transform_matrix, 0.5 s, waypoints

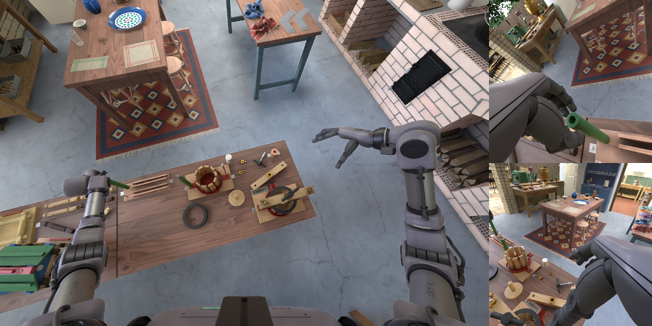R 461 -291 459, -25 42 -87, 86 52 0, 96, tips 15 -12 123, 26 105 124, 5 106 125, -16 106 122, -40 102 103. L 435 710 173, 0 0 -100, -62 -78 0, 32, tips 15 -23 124, 23 -70 125, 5 -70 125, -11 -40 66, -27 -38 60. Base. Head 0 69. Camera 216 0 981, 36 0 -93, 0 -100 0
right matrix: -0.448 0.857 -0.255 0.461 0.748 0.515 0.418 -0.291 0.490 -0.004 -0.872 0.459; gripper: 0.096; thumb: 0.015 -0.012 0.123; index: 0.026 0.105 0.124; middle: 0.005 0.106 0.125; ring: -0.016 0.106 0.122; little: -0.040 0.102 0.103
left matrix: 0.785 -0.620 -0.001 0.435 -0.620 -0.785 -0.001 0.710 0.000 0.001 -1.000 0.173; gripper: 0.032; thumb: 0.015 -0.023 0.124; index: 0.023 -0.070 0.125; middle: 0.005 -0.070 0.125; ring: -0.011 -0.040 0.066; little: -0.027 -0.038 0.060
base: 0.000 0.000 0.000
head: 0.001 1.199

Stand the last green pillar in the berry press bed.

left matrix: 0.785 -0.619 0.000 0.435 -0.619 -0.785 -0.001 0.710 0.000 0.001 -1.000 0.161; gripper: 0.017; thumb: 0.015 -0.029 0.124; index: 0.022 -0.060 0.125; middle: 0.005 -0.060 0.125; ring: -0.012 -0.041 0.066; little: -0.027 -0.038 0.059
